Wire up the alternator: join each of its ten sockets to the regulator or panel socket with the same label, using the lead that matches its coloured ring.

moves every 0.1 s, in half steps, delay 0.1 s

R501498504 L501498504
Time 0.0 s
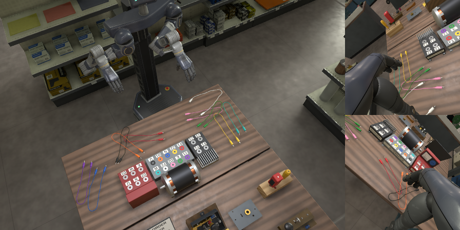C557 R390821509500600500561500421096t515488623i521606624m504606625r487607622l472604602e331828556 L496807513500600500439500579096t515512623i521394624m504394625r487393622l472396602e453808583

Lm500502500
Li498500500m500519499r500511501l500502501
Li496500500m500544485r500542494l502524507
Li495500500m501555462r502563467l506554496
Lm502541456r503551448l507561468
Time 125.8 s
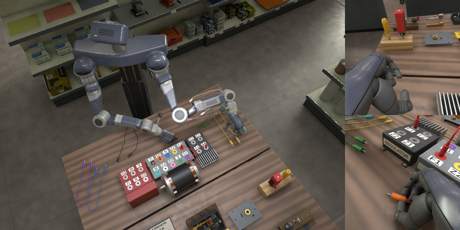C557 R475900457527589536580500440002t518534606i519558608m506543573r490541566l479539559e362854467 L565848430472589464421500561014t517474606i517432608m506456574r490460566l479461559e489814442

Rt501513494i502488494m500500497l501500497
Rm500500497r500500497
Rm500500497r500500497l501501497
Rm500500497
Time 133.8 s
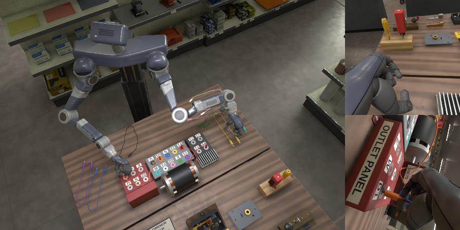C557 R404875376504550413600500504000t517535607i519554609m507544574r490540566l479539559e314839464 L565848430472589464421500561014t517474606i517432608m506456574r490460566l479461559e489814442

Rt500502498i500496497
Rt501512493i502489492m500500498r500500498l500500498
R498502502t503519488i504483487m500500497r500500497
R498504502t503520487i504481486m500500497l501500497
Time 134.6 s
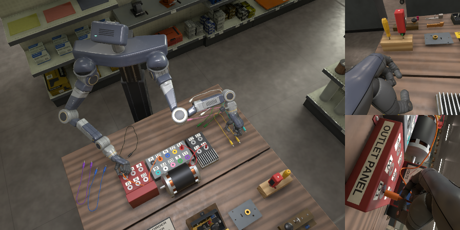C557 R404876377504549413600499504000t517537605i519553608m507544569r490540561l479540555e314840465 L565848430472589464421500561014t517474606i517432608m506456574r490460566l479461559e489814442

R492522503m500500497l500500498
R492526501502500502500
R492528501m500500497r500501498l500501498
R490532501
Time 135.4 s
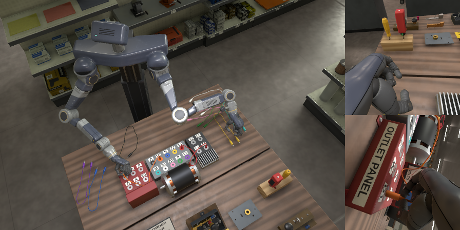C557 R404877377505548413600498505000t516538605i519554608m507545563r490542557l478541551e314840465 L565848431472589464421500561014t517474606i517432608m506456574r490460566l479461559e489814442

R492510503r499501499
R498494502
R498490502t504511493i503487490m500500503r500500501l500500501
R498490502t502499499i500502497m500499506r500499504l501498505
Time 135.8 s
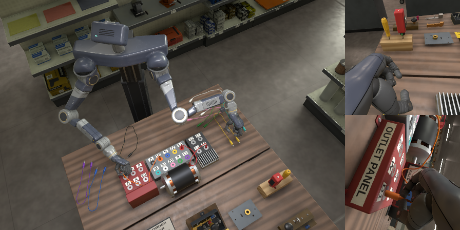C557 R404877377504550414600500504000t517538605i519553608m507545563r490542556l478541551e314839464 L565848430472589464421500561014t517474606i517432608m506456574r490460566l479461559e489814442

R497490505t500491501i498513499m500497509r500500506
R499488504t499488502i498515500m500499505r500499505l501498506
R499492504t499489503i498513501m500500503r500500502
R498490502t499495501i499505501m499501504r500500502l500500503
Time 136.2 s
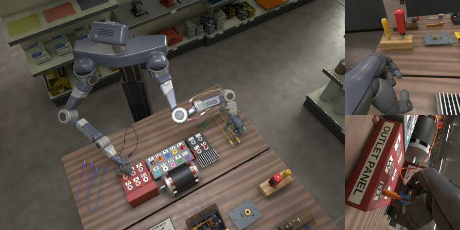C557 R404875377504550413600500504013t517527607i517568607m507543571r490541563l479539558e314839464 L565848430472589464421500561014t517474606i517432608m506456574r490460566l479461559e489814442

R497476508t500499500i500500501r500500502
R499458518i500499500
R498436529i500499500r500500502
R497418537r500499501e482488504
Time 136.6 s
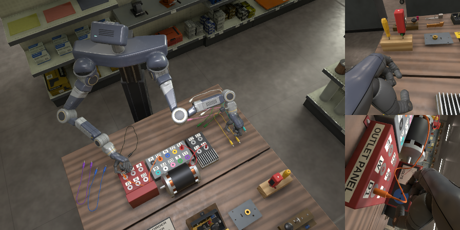C557 R404866380504550413600500504015t517526607i517568608m506543574r490541565l479539559e311837465 L565848430472589464421500561014t517474606i517432608m506456574r490460566l479461559e489814442

R496412541r500499501e484484502
R495414539e483480494
R498430531e488480490
R497450521e493486491
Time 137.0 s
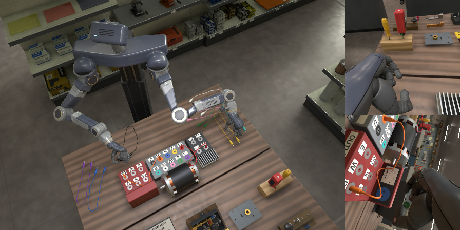C557 R404849388504550413600500504015t517526607i517568608m506543574r490540566l479539559e308834464 L565848430472589464421500561014t517474606i517432608m506456574r490460566l479461559e489814442

R498472512
hold
hold
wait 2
B500500501
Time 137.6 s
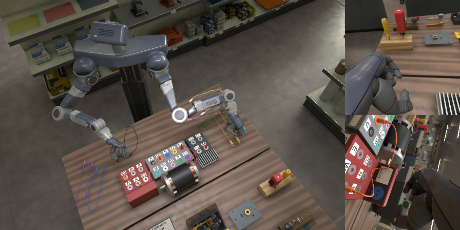C557 R403845389504550413600500504015t517526607i517568608m506543574r490540566l479539559e307833464 L565848430472589464421500561014t517474606i517432608m506456574r490460566l479461559e489814442

B500497508
B500493522
B500488538
B500483551
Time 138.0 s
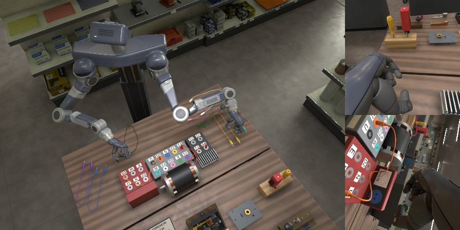C557 R409845389509550414599500511015t517526607i517568608m506543574r490540566l479539559e308833458 L568848440475589462417500556014t517474606i517432608m506456574r490460566l479461559e492814447

B500480560
B501478567
B501477570
B501477569
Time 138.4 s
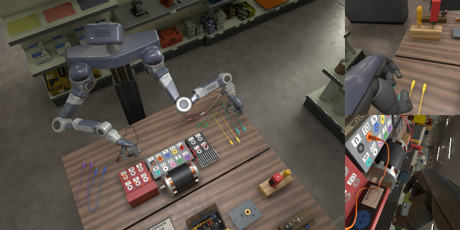C557 R426845391526550417595500530015t517526607i517568608m506543574r490540566l479539559e314833439 L572848473483589458408500538014t517474606i517432608m506456574r490460566l479461559e496814465

B500479564
B500482556
B500486545
B501490531
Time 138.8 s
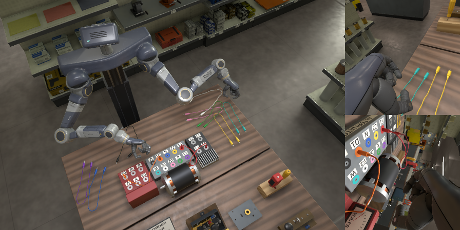C557 R440845396540550423589500546015t517526607i517568608m506543574r490540566l479539559e322833423 L570848501490589456402500522014t517474606i517432608m506456574r490460566l479461559e497814480

B500495515
hold
hold
hold
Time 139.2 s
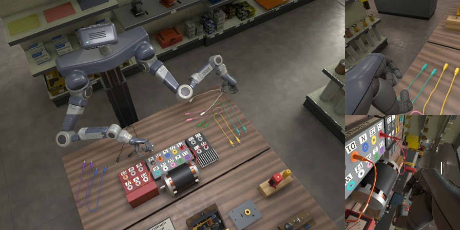C557 R443845397542550424588500548015t517526607i517568608m506543574r490540566l479539559e324833421 L570848505491589455402500519014t517474606i517432608m506456574r490460566l479461559e496814482

hold
hold
hold
Le499510504
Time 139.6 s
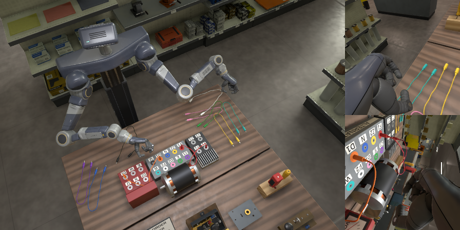C557 R443845397542550424588500548015t517526607i517568608m506543574r490540566l479539559e324833421 L570848505491589456402500519014t517474606i517432608m506456574r490460566l479461559e496814482

Le492536513
Le487560526
Le487566534
Le487562538
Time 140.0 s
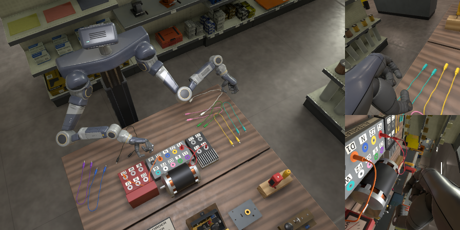C557 R443845397542550424588500548015t517526607i517568608m506543574r490540566l479539559e324833421 L570848505491589456402500519014t517474606i517432608m506456574r490460566l479461559e494824488

Le488558544
Le486554546
Le487548548
L498498502e487542550
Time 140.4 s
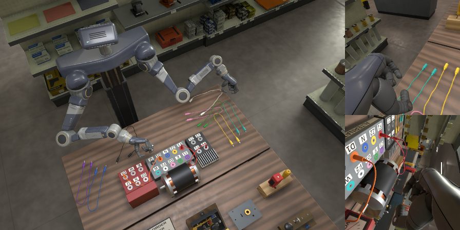C557 R443845397542550424588500548015t517526607i517568608m506543574r490540566l479539559e324833421 L570848505491589456402500519014t517474606i517432608m506456574r490460566l479461559e492836498

Le489538552
Le489534554
Le489530554
Le489526554
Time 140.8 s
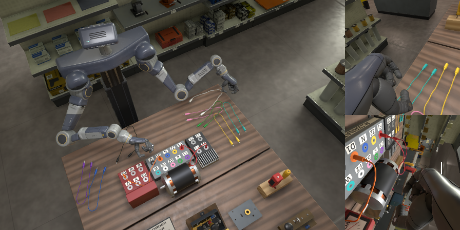C557 R443845397542550424588500548015t517526607i517568608m506543574r490540566l479539559e323833421 L570848505491589456402500519014t517474606i517432608m506456574r490460566l479461559e490843509

Le489522554
Le491518554
Le491514552
hold
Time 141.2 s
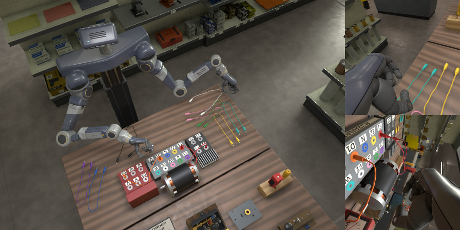C557 R443845397542550424588500548015t517526607i517568608m506543574r490540566l479539559e324833421 L570848505491589456402500519014t517474606i517432608m506456574r490460566l479461559e488847521

L496498501
hold
hold
hold
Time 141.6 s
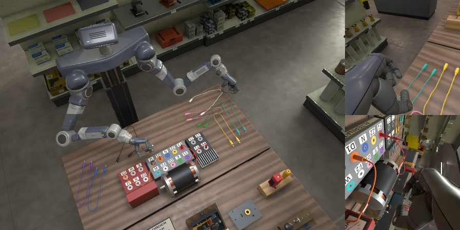C557 R443845397542550424588500548015t517526607i517568608m506543574r490540566l479539559e324833421 L570848505491589456402500519014t517474606i517432608m506456574r490460566l479461559e488848522

R483498496 L479500493t500499500i500501499
R468498488500502500500 L457502484t500497499i501504498m500500499r500500499l500500499
R453500480506510503500 L431506471t500499500i500501500m499500500r500500501l501500500
R442500474513518506500 L414506462t500497499i500504499m500500499r500500499l500500499
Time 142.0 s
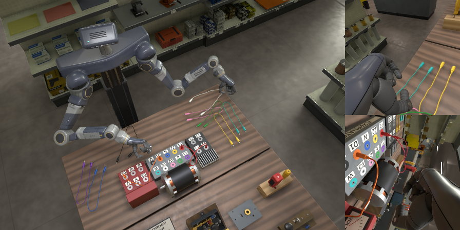C557 R437845394539552424589500546015t517526607i517568608m506543574r490540566l479539559e319831422 L561849502492589456402500519011t517472606i518435607m506456574r490460566l479461559e481852521

R433498467521530509500 L399510454t500501501i500499501m500500501r500500501l500500501
R429498466528540510500 L390512451t500500501
R429496466531544508500 L388512449
R428496464533544507500 L388512449
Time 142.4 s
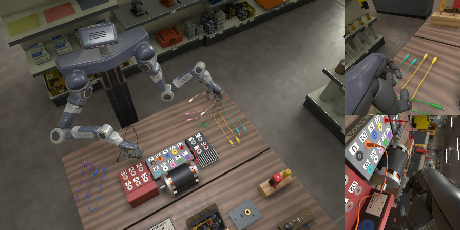C557 R421846387515568428598499520015t517526607i517568608m506543574r490540566l479539559e315831425 L538852491492589456402501519012t517472607i518434608m506456574r490460566l478461560e462860520

R426498462533544505500 L386512449500504500500
R424498460533546501500 L386512449
R424498460532546498500e484490504 L388512449
R426498462534544495500 L388512451
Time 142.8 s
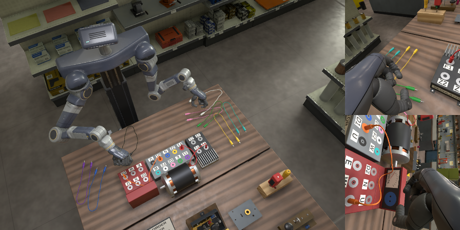C557 R404846379493584447599499486015t517526607i517568608m506543574r490540566l479539559e312830426 L514854480492589456402501520011t517472607i518434608m506456574r490460566l478461560e440864527

R426498460533544493500 L388514451
R424498460531544492500 L388514451498502502500
R422498460529544488500 L388512451e444480562
R424500462528542486500 L390512451
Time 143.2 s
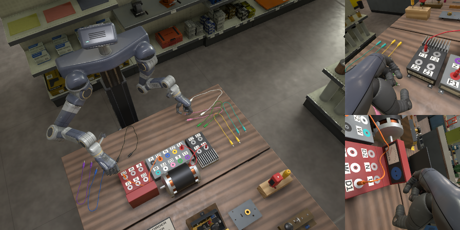C557 R387847371486595472589499454015t517526607i517568608m506543574r490540566l479539559e308830428 L489857469491589456402500521011t517472607i518434608m506456574r490460566l478461560e424860541

R422500462528542482500e482500517 L390514449
R422500460526544480500e480500519 L388514449500502500500
R420500461525544478500 L390514451
R420500463523544477500 L390512451
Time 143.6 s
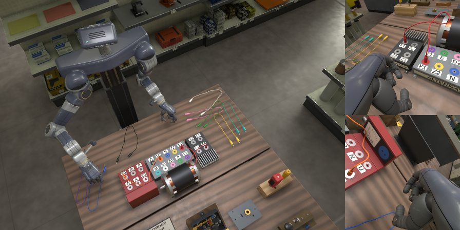C557 R370847363497600496569500428015t517526607i517568608m506543574r490540566l479539559e305830433 L464860457490589456402500522011t517472607i518434608m506456574r490460566l478461560e425858550

R420500465521544475500 L390512451
R420502465518544473500 L390512451
R418502465514544472500e489506520 L388512449500502502500
R419502467512544472500e487506520 L390514449
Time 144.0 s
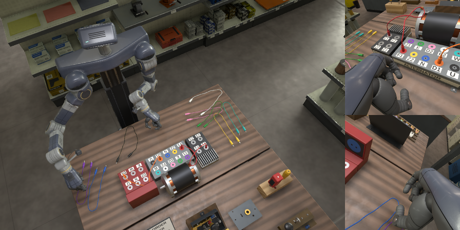C557 R353848355518598508542500409015t517526607i517568608m506543574r490540566l479539559e302833437 L439863446490589456403501522012t517472607i518434608m506456574r490460566l478461560e441863535

R425502470510542470500e493510521 L392518452500502502500
R434502475508542471500 L392522452
R447500483505534475500 L392530452500502502500
R462500489501524482500 L397542454
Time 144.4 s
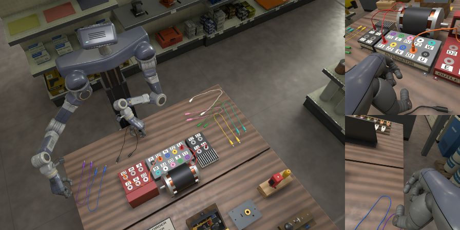C557 R339848349541591505513500401015t517526607i517568608m506543574r490540566l479539559e302835442 L416868435491589455403501523012t517472607i518434608m506456574r490460566l478461560e450859504

R483498496501514492500 L403558457
R496498501 L410568460
L423572466
L433568471
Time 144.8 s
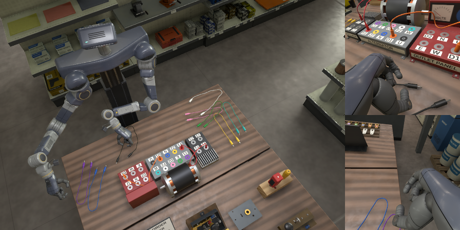C557 R337848348545589503506500400015t517526607i517568608m506543574r490540566l479539559e302836443 L396882426491589455403502523012t517472607i518434608m506456574r490460566l478461560e440855492

L451556479500504502500
L466540487
L483522496
L496506501
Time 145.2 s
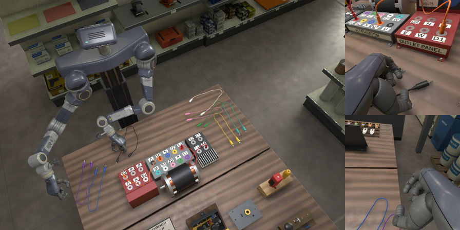C557 R337848348545589503507500400015t517526607i517568608m506543574r490540566l479539559e302836443 L388891423490589455403501524012t517472607i518434608m506456574r490460566l478461560e434853489

hold
L502498502502500502500
hold
hold
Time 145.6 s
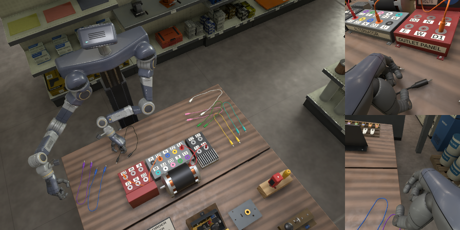C557 R337848348545589503507500400015t517526607i517568608m506543574r490540566l479539559e302836443 L388891423489589456403500524012t517472607i518434608m506456574r490460566l478461560e434853488

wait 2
R503496504 L503500504
R505496505
L503500504
hold
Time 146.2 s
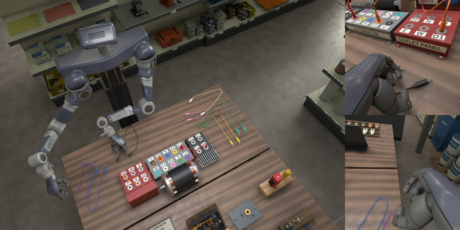C557 R337848348545589503507500400015t517526607i517568608m506543574r490540566l479539559e302836443 L388891423489589456403500524012t517472607i518434608m506456574r490460566l478461560e435853489

hold
L490502471t500499500i500502500
L482508444498498500500t500497499i500503499m500500499r500500499l500500499
L488518457t500500499i500501500m500500499l501500500
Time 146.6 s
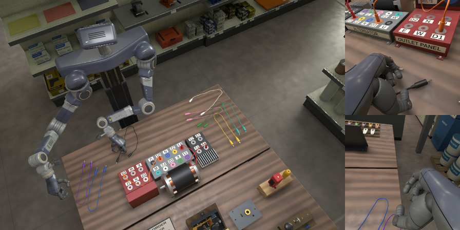C557 R337848349545589503507500400015t517526607i517568608m506543574r490540566l479539559e302836443 L386892418489589456403500524011t517471607i518434608m506456574r490460566l478461560e431850485

L496528486t500500499m500500501
L500530502t500501500m500500501
L503526506t500497500i500504500
L503518504t500496501i500505500
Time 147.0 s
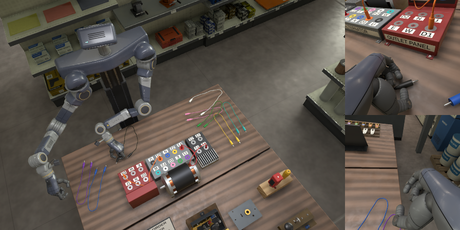C557 R337848348545589503507500400015t517526607i517568608m506543574r490540566l479539559e302836443 L385898414489589456403500524010t517471606i518435608m506457575r490460566l479461560e430850485

Lt500496500i500505500
L500502502t500497500i501505500
Li501505500
Li500501500
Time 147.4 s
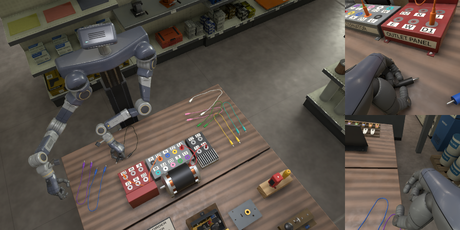C557 R337848348545589503507500400015t517526607i517568608m506543574r490540566l479539559e302836443 L385900414489589455403500524003t517467606i518441608m506457575r490460566l479461560e429850485

Lt500498499i500503498m500500499l500500499
Lt501493496i501507495m500500497r500500497l500500497
Lt501490494i502511493
L501498504i502510495m500500497r500500497l501500497
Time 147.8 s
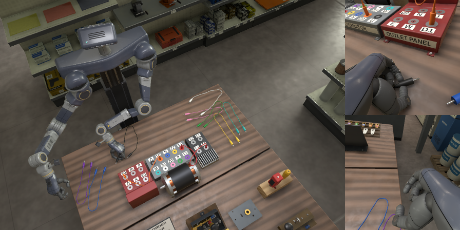C557 R337848348545589503507500400015t517526607i517568608m506543574r490540566l479539559e302836443 L385900414489589456403500524001t518466605i519442607m506456573r490460564l479461558e429850485

R506498503 L503486504t500493497i501508497m500500497r500500497l501499497
R515500504 L506470501500502500500t500496499i500505499m500500497e511496490
R523500505 L510452501502512500500i501505499m500500497r500500497l500500498
R527502506500498500500 L514436498504524499500i501505498m500500497r500500497l500500498
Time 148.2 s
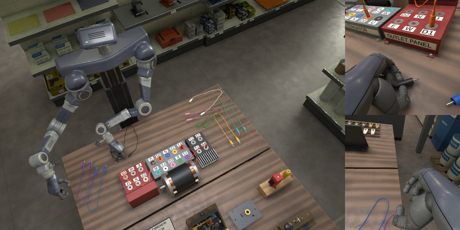C557 R339848349545589503507500400015t517526607i517568608m506543574r490540566l479539559e303837442 L386896414489589456403500525001t517466606i518443608m506456569r490460561l479460555e433850484

R533502505499490504500 L518420498506538497500m500500497l500500498
R537502505497478510500 L520406495507548495500
R539502505496464517500 L520402497511552492500i501506497m500500497r499499498l500499499
R539502505495456523500 L518402496513552490500i501505497l500499499e543480474
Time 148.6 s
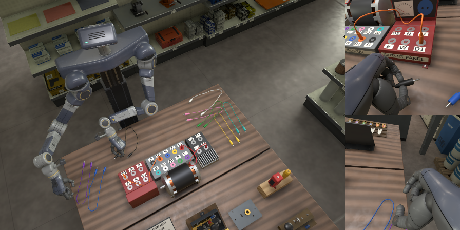C557 R346849349539592507518500402015t517526607i517568608m506543574r490540566l479539559e304835439 L389878414479592466415500553001t517466606i519443608m506456566r491460558l479460552e443851484

R539502505491452523500 L519402493514552486500t501494497i501506496m500499498
R539502505489450522500e501470467 L525404492516550482500t501493497i501508496r500498499l500499499
R540502509487450522500 L537410493517548479500t501496498i501505498m500499499
R540502509485450520500 L551418491517548475500
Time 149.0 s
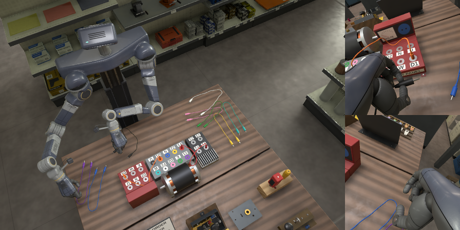C557 R354851350519597512553500415015t517526607i517568608m506543574r490540566l479539559e304829432 L394857412480597485441501581001t518466606i518443608m506455563r490458556l478459551e450843476

R540502509482450519500 L567436489516544471500r500499499
R540502509480452517500 L579452485513540466500
R540502509480452515500 L585472484513538462500e554458482
R538502509480450513500 L589486486512536458500
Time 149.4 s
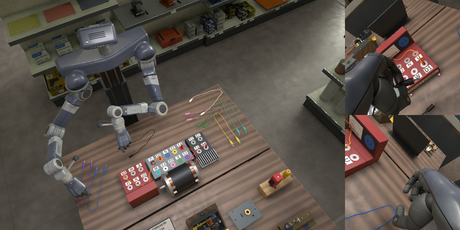C557 R362852351502600502580500440015t517526607i517568608m506543574r490540566l479539559e307827427 L410845409501600499470501595002t518466606i519443608m506455563r490457556l478458551e461833470

R536504511477450511500 L591496485510532456500
R536504511475450510500 L589500486508528454500t500495498i501506497
R536504511475452508500e507500493 L589506488503524451500t500494497i501507496
R534504511476452503500e505500495 L587512488501522449500t501495498i501506497
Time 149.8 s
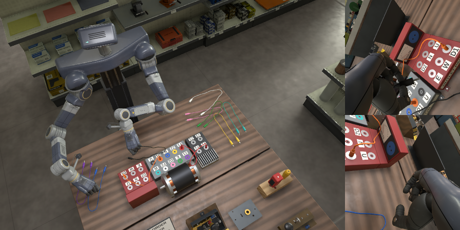C557 R370853351496598482598500478015t517526607i517568608m506543574r490540566l479539559e309827425 L434844405539592502495500600002t518466606i519443608m506455563r490457556l478458551e472828471

R534504511476450501500e510504497 L575536489501520447500t501494497
R534506509474450500500e512506496 L561560491498516446500t501496498i501505498
R532506510473450498500 L538584495496512446500t501494497i501506497
R529504508475450495500 L516594498495510448500t501495497i501505497e491516505
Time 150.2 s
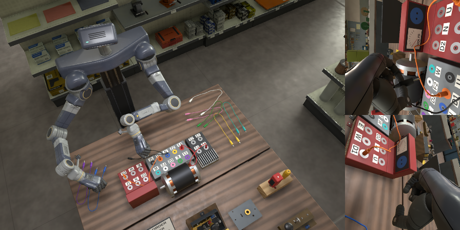C557 R377854352504594465599500511015t517526607i517568608m506543574r490540566l479539559e311829425 L448853402569573496507500600002t518466606i519443608m506455563r490457556l478458551e477829475

R529504508477450493500 L502586500496508458500t500495497
R531506508477450491500 L498572500496506470500t500496498
R531506508476452487500 L498554502498504484500
R531504508478452485500 L500536502
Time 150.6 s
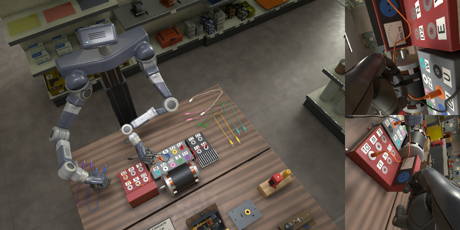C557 R385855353525586455588500547015t517526607i517568608m506543574r490540566l479539559e315831424 L449870401586550490512500599002t518466606i519443608m506455563r490457556l478458551e473833475

R531506508480450485500 L503518504
R531506504482452484500
R527504502486460486500
R525504505490472489500
